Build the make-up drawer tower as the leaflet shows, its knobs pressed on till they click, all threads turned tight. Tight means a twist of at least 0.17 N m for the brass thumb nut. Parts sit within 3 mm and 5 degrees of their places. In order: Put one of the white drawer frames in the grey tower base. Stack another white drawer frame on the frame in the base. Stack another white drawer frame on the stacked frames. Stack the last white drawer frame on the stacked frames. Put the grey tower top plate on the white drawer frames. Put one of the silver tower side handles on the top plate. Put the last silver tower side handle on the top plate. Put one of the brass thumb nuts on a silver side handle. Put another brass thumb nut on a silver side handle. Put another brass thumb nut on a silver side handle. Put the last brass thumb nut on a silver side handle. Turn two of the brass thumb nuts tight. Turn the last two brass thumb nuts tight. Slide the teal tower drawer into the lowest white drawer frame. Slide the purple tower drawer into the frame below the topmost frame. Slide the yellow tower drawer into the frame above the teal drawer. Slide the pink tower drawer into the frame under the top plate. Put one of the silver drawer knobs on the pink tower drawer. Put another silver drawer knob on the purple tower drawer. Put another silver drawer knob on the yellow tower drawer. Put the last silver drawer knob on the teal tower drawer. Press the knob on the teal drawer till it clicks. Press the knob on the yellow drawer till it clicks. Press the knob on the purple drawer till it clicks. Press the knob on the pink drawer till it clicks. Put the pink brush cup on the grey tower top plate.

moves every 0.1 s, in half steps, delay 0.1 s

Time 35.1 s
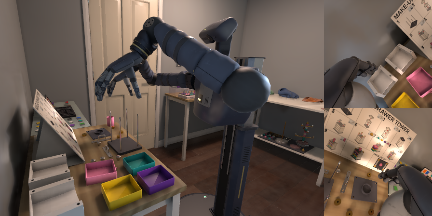C516 R445550493500600500404500471096t515488623i521606624m504606625r487607622l472604602e485536572 L469530387500600500596500529096t515512623i521394624m504394625r487393622l472396602e544516343

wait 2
Li501500500r500511501l500502501
Li502500500m501500500r500542494l502524507
Li502500500m502500500r502564467l506554496
Lr503552448l507562468
Lr502524453l504538454
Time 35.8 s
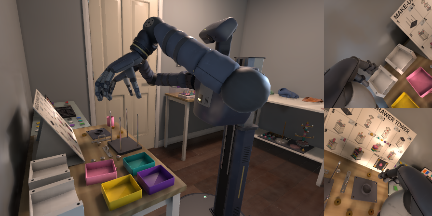C516 R445550493500600500404500471096t515488623i521606624m504606625r487607622l472604602e485536572 L469530387500600500596500529096t515512623i523395624m505394625r488436614l474422609e544516343

Li501500500l502512463
Ll500499483
Lr500500498
hold
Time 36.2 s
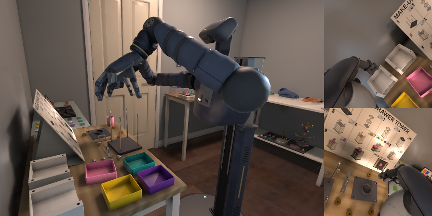C516 R445550494500600500404500471096t515488623i521606624m504606625r487607622l472604602e485536572 L469530387500600500596500529096t515512623i524395624m506394625r490460568l478461562e544516343

Ri501500500r500489501l500498501
Ri502500500m501500500r500458494l502476507
Rm502500500r502436467l506446496 Lr500499499
Rm502500500r503448447l507438468
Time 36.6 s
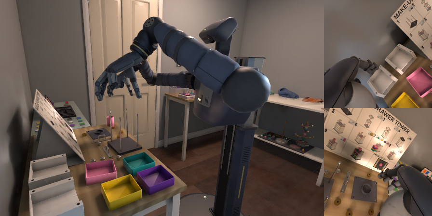C516 R445550494500600500404500471096t515488623i522605624m504606625r487578620l473590608e485536572 L469530387500600500596500529096t515512623i524395624m506394625r490460567l478461560e544516343

Ri501500500r502476456l504462454
Rl502488462
Rl500500484
Rr500501495l501500494
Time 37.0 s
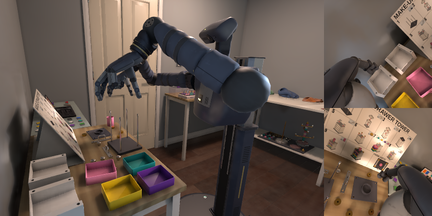C516 R445550494500600500404500471096t515488623i524605624m506606625r490540571l478539563e485536572 L469530387500600500596500529096t515512623i524395624m506394625r490459566l478461560e544516343

R501500506r500500498l500500498
R503498515500498500500t500501500i500499500m500499500r500501497
R505496535500496500500t500509501i500488501m500491500
R506494556500494500500t500512501i500485501m500488500
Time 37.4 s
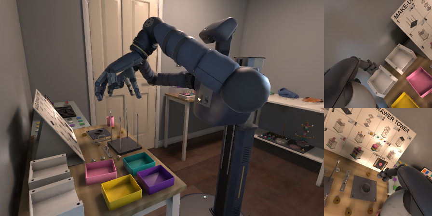C516 R445550496500600500405500470096t515488623i524604625m506606625r490540567l478539560e486536573 L468530387500600500596500529096t515512623i524395624m506394625r490459566l478461560e544516343

R510492577500494500500t500514501i500487500m500488500r500500499
R513488592500492500500t500511500i500490500m500488500
R514488601500490500500t500510500i500495500m500489500
R513488602500490500500t500505500i500496500m500495500
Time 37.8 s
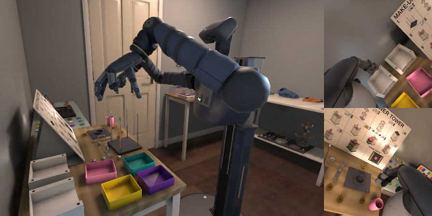C516 R448548513500600500406500465069t515505624i524587625m506590625r490540566l478539560e498534586 L468530387500600500596500529096t515512623i524395624m506394625r490459566l478461560e544516343

R513488602500490500500i500499500m501500500
R513488602500490500500t500507500i500496500m500498500r500500499l501501499
R512488594500492500500t500501500i500499500m500499500r501500500l501500500
R512490581500494500500t500505500i500497500m500496500r500500499l500500499
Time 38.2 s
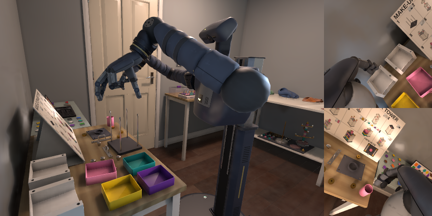C516 R450545534500600500409500459059t515511624i524584625m506586625r490540566l479539559e520527599 L468530387500600500596500529096t515512623i524395624m506394625r490459566l478461560e544516343

R508494560500494500500t500498500i500501500m500499500r500500501l500500501
R504496539t500498500
R501498521
hold
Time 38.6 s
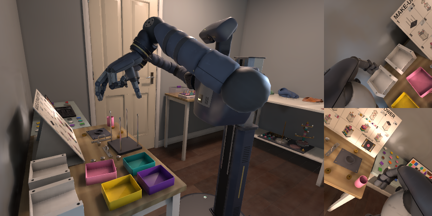C516 R452544546500600500410500455059t515510624i524584625m506584625r490540567l479539560e533522603 L469530387500600500596500529096t515512623i524395624m506394625r490459566l478461560e544516343

Rr500500499
hold
hold
B505500500
B518500500
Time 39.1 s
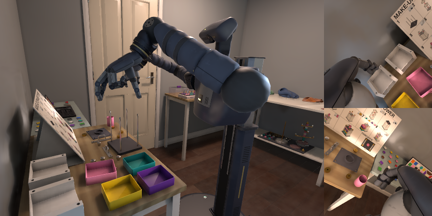C516 R452544546500600500410500456059t515510624i524584625m506584625r490540566l479539560e534522603 L469530387500600500596500529096t515512623i524395624m506394625r490459566l478461560e544516343

B532500500
B538500500
B531500500
B516500500
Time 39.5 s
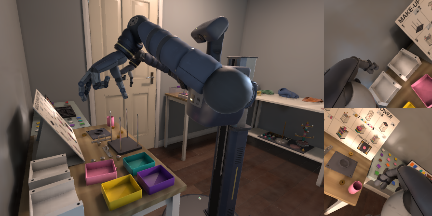C516 R439544542500600500410500456059t515510624i524584625m506584625r490540566l479539560e524522600 L455530383500600500596500529096t515512623i524395624m506394625r490459566l478461560e534516339

hold
hold
hold
hold
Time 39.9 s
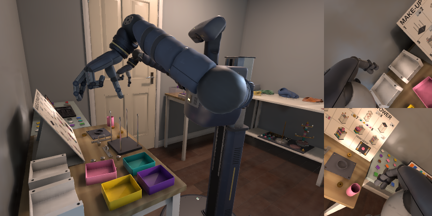C516 R439543542499600500410499456060t515510624i524584625m506584625r490540566l479539560e520522599 L455529383500600500596500529096t515512623i524395624m506394625r490459566l478461560e530516338

hold
hold
hold
hold
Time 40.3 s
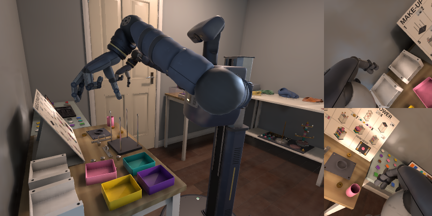C516 R437544542500600500410500456060t515510624i524584625m506584625r490540566l479539560e520522599 L454530383500600500596500529096t515512623i524395624m506394625r490459566l478461560e530516338

hold
hold
L499506494500504500500
L500512490500508500500t500496501i500507501m500504500
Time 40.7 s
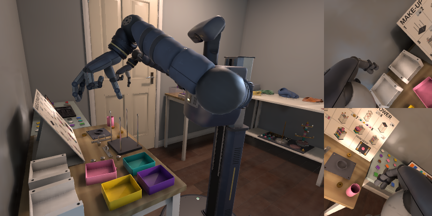C516 R438544542500600500410500456060t515510624i524584625m506584625r490540566l479539560e520522599 L454530383500600500596500528096t515512623i524395624m506394625r490459566l478461560e530516338

L499524479500516503500t500488501i500515501m500512500
L495534468502524504500t500489501i500514501m500512500
L494546459502530504500t500487500i500511500m500512500
L493552454502534504500t500488500i500511500m500512500
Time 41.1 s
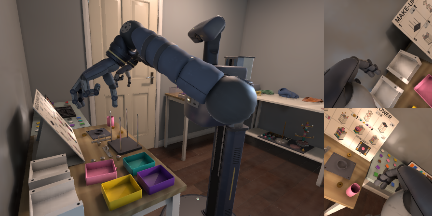C516 R438544542500600500410500456060t515510624i524584625m506584625r490540566l479539560e520522599 L453536378499600501599501515079t515501624i524409626m506405625r490459566l478461560e535520335

L495556452502538504500t500487500i500511500m500512500
L495554452502538504500t500487500i500511500m500512500
L495554452501536506500t500489500i500512500m500512500
L493554451501536506500t500490500i500505500m500512500
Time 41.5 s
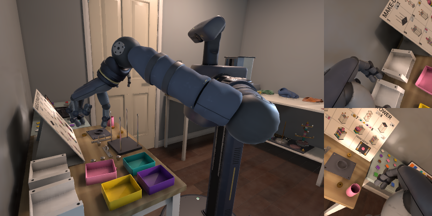C516 R438544542500600500410500456060t515510624i524584625m506584625r490540566l479539560e520522599 L452547368496600503599504488050t515486624i524422626m506420625r490459566l478461560e544528331

L493556451502538504500t500492500i500506500m500505500
L492556453502538504500t500498500m500505500
L493554454501538506500t500497500
L493554454501538506500t500498499i500503499m500503499l501500499
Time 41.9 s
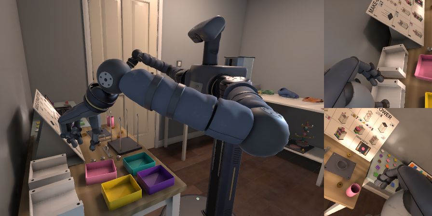C516 R438544542500600500410500456060t515510624i524584625m506584625r490540566l479539560e520522599 L450559358494600505592508462034t515478624i524430626m506429625r490459566l478461560e549534330

L495554452502538504500t500490498i499506499m500505499r500500498l501500497
L493556451502538504500t500499500i500501500m500501500r500501500l501500500e481520508
L492554453501536506500t500495500i500502500m500503500r500500499l500500499e474520510
L493554454499536504500t500504501i500497500m501498500r500500501l500500501e464516513
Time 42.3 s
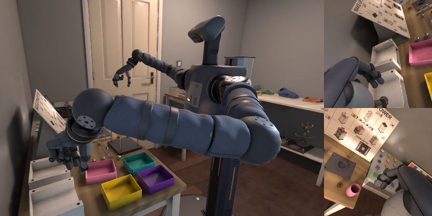C516 R438544542500600500410500456060t515510624i524584625m506584625r490540566l479539560e520522599 L449571348493599509578511438025t515473624i524433625m506433625r490460565l479461559e547539331

L494548459499534504500
L495540465500528503500r500500501
L496530476500520503500
L497518485499512502500
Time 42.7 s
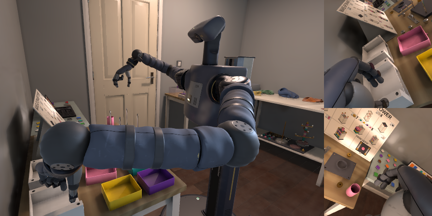C516 R438544542500600500410500456060t515510624i524584625m506584625r490540566l479539560e520522599 L447580340492599511562514423029t515476624i523431625m507431625r490460566l479461559e539542334

L501508493499506502500
hold
hold
hold
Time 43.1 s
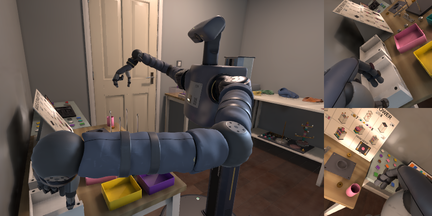C516 R438544542500600500410500456060t515510624i524584625m506584625r490540566l479539560e520522599 L447582338492599511559514420030t515476624i523431625m507431625r490460566l479461559e537543335

L496512499
L492526501
L490540503
L492546501
L493540502
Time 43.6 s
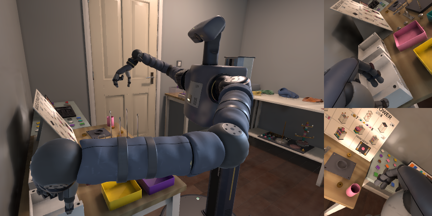C516 R438544542500600500410500456060t515510624i524584625m506584625r490540566l479539560e520522599 L446587338492599511559514420030t515476624i523431625m507431625r490460566l479461559e535545337

L494530501
L496520502
L497512500
hold
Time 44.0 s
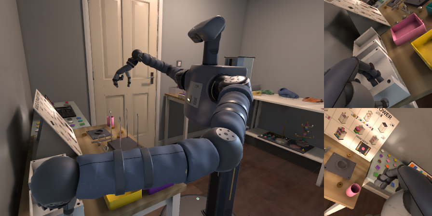C516 R438544542500600500410500456060t515510624i524584625m506584625r490540566l479539560e520522599 L445594339492599511559514420030t515476624i523431625m507431625r490460566l479461559e533548338

hold
hold
Lt500495500i500504500m500504500
hold
Lt500495500
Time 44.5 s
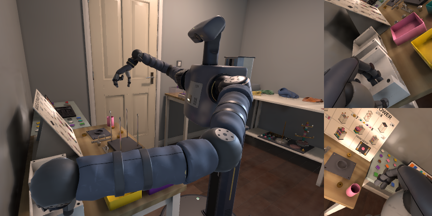C516 R438544542500600500410500456060t515510624i524584625m506584625r490540566l479539560e520522599 L444595339492599511559514420026t515474624i523433625m507433625r490460566l479461559e533548338

Lt500496500i500504500m500504500
Lt500496500m500504500
Li500504500
Lt500496500i500504500m500504500
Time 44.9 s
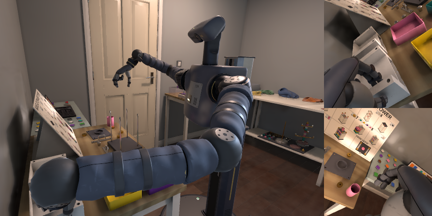C516 R438544542500600500410500456060t515510624i524584625m506584625r490540566l479539560e520522599 L444595339492599511559514420016t515469624i523437625m507437625r490460566l479461559e533548338

Lt500501500i500502500m499499500
Lt500492498i500502499m499503499r500500499l500500499
Lt501483494i499506498m499507497r500500497l500500497
Lt502477491i498509496m500510495l501500497
Lt502479492i498510497m500510496r500500497
Lt502479492i498511496m499511495r500500497l501499498
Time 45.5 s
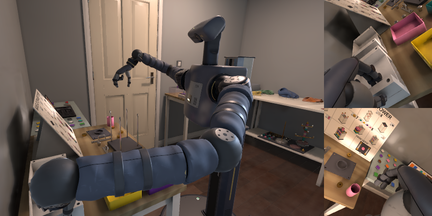C516 R438544542500600500410500456060t515510624i524584625m506584625r490540566l479539560e520522599 L444595339492599511559514420013t515466624i523438625m506438625r490460563l479461557e533548338

Lm499511496l501499498
Lr500500497l500500498
Lr500499497l500500498
hold
L500494500r500499498l500499498
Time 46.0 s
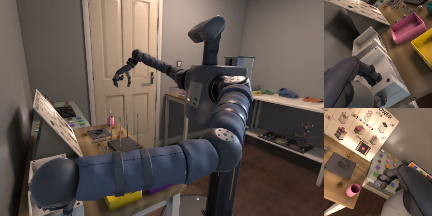C516 R438544542500600500410500456060t515510624i524584625m506584625r490540566l479539560e520522599 L444595339492599511559514420013t515466624i523438625m506439625r490459559l479460554e533548338

L500482500
L502464504r500499498l500499498
L503444510
L506436531
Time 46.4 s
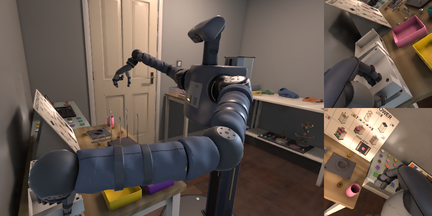C516 R438544542500600500410500456060t515510624i524584625m506584625r490540566l479539560e520522599 L444590339492599511559514420013t515466624i523438625m506439625r490459557l478459552e534547338

L512442558r499499499l500499499e529480483
L518452581e535484482
L520458593e532488485
L523462600e527492488
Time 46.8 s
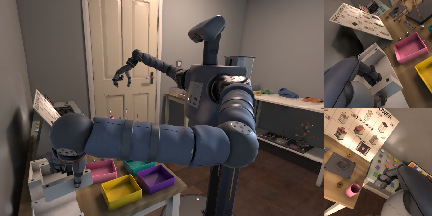C516 R438544542500600500410500456060t515510624i524584625m506584625r490540566l479539560e520522599 L447578352492599511559514420013t515466624i523438625m506439625r490458556l478458551e539543334

L521462602e519492492
L521460602e509490495
L521458602e502486497
L521460602
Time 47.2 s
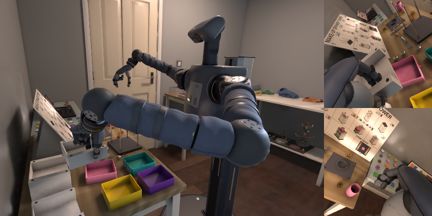C516 R438544542500600500410500456060t515510624i524584625m506584625r490540566l479539560e520522599 L452570374492599511559514420013t515466624i523438625m506439625r490458556l478458551e543541333

L521462602
L521462602
L520460600
L520460600
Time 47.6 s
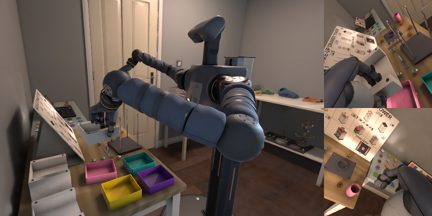C516 R438544542500600500410500456060t515510624i524584625m506584625r490540566l479539560e520522599 L457562395492599511559514420013t515466624i523438625m506439625r490458556l478458551e540539333

L521462602
L523468603e454478519
L522472604
L522478604
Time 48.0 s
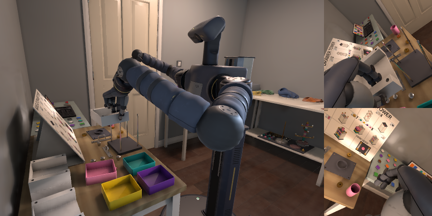C516 R438544542500600500410500456060t515510624i524584625m506584625r490540566l479539560e520522599 L461554417492599511559514420013t515466624i523438625m506439625r490458556l478458551e532535337

L522486604
L522492604
L523496606t501480493m499511495r500499500
L519506585
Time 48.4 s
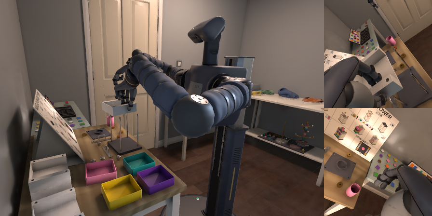C516 R438544542500600500410500456060t515510624i524584625m506584625r490540566l479539560e520522599 L466552439492599511559514420013t515466624i523438625m506439625r490458556l478458551e519532345

L511520550
L503522518
hold
L501502498
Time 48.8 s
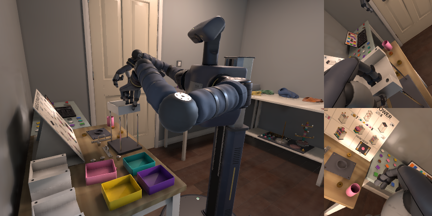C516 R438544542500600500410500456060t515510624i524584625m506584625r490540566l479539560e520522599 L468555449492599511559514420013t515466624i523438625m505439625r490457556l478458550e511532351

hold
hold
L500500500502498501500
L501502498502500504500
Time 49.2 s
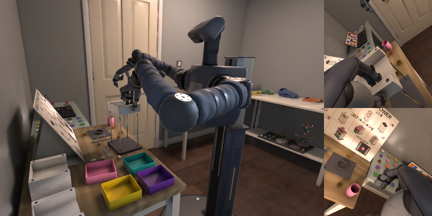C516 R438544542500600500410500456060t515510624i524584625m506584625r490540566l479539560e520522599 L468555449492599511559514420013t515466624i523438625m505439625r490457556l478458550e511532351

L501506498502500507500e508500493
L503508500504500508500
L504512498504502508500
L502516497503502505500
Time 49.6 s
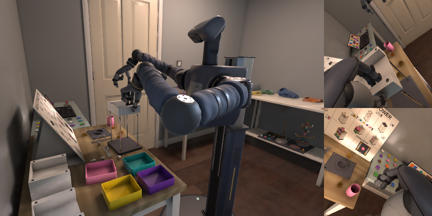C516 R438544542500600500410500456060t515510624i524584625m506584625r490540566l479539560e520522599 L468557449487598513558518421013t515466624i523438625m505439625r490457556l478458550e513533350

L501518498502500504500
L500516500
L500514500
L500510500
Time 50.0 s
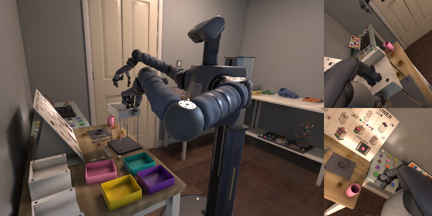C516 R438544542500600500410500456060t515510624i524584625m506584625r490540566l479539560e520522599 L468560449485598514557520421013t515466624i523438625m505439625r490457556l478458550e514536348

hold
hold
hold
L500516500497500498500
L499538502494500495500
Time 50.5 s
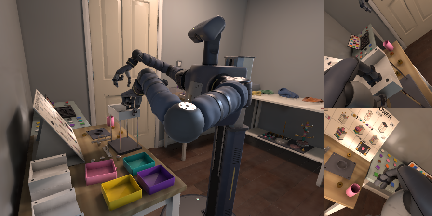C516 R438544542500600500410500456060t515510624i524584625m506584625r490540566l479539560e520522599 L468561449485598514557520421013t515466624i523438625m505439625r490457556l478458550e514537348

L499570502
L500592500498500499500
L503604500
L501604498
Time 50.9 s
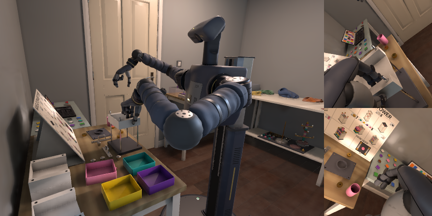C516 R438544542500600500410500456060t515510624i524584625m506584625r490540566l479539560e520522599 L468575449488599511558516420013t515466624i523439625m505439625r490457556l478458550e515544349

L500600500e517550504
L500590500i499510497m500512494
L500562500
L501534498
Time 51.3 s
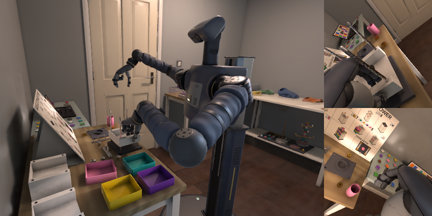C516 R438544542500600500410500456060t515510624i524584625m506584625r490540566l479539560e520522599 L468596449488599511558516420013t515466624i523439625m505439625r490457556l478458550e519555350

L501512498
hold
L500500500
hold
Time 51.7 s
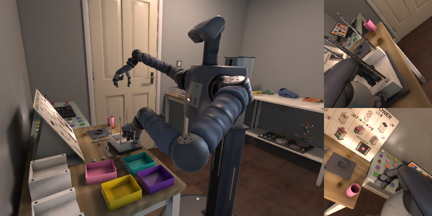C516 R438544542500600500410500456060t515510624i524584625m506584625r490540566l479539560e520522599 L468600449487599511558517420014t515467624i523438626m506438625r490457556l478458550e520557350

Lt501485495i499508498m500509496
Lt500495499i500503500m500503499
Lt500501500i500499500m500499500
Lt500502500i500498500m500498500
Lt500503500i500496500m500497500
Lt500503500i500496500m500496500
Lt500503500
Lt500503500r500502503l500501503
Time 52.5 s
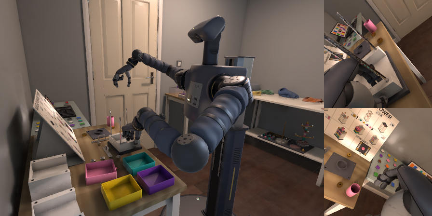C516 R438544542500600500410500456060t515510624i524584625m506584625r490540566l479539560e520522599 L468601449487599511558517420022t515471624i523434626m506434625r490457556l478458550e520558350

Lr500503504
Lr500502507l501502506
L500498500r500500504l501501503
L500490500r500500503l501502503
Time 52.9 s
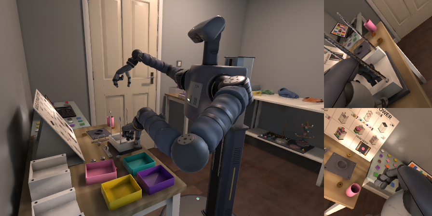C516 R438544542500600500410500456060t515510624i524584625m506584625r490540566l479539560e520522599 L468601449487599511558517420025t514473624i523433625m506433625r490460561l478460555e520558350

L500476500r500500502l501501503
L500452500r500500502
L500430500r500500502
L500410500r500500502l500500501
